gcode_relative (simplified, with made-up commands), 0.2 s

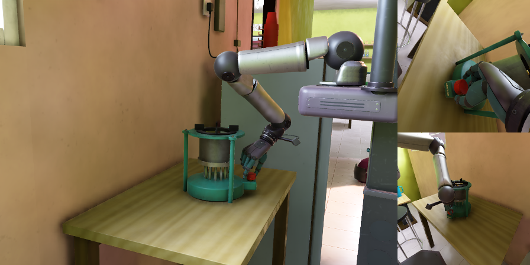R 361 -59 77, 27 0 -96, 23 97 7, 33, tips 15 14 124, 15 80 126, 6 44 74, -10 40 66, -21 39 60. Base. Camera -120 1161 470, 50 -85 -18, -86 -51 2

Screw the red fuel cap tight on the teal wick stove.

G91 G1 X-0.5 Y-0.3 Z-0.1 A-1.2 B-4.8 C15.7 S33.6
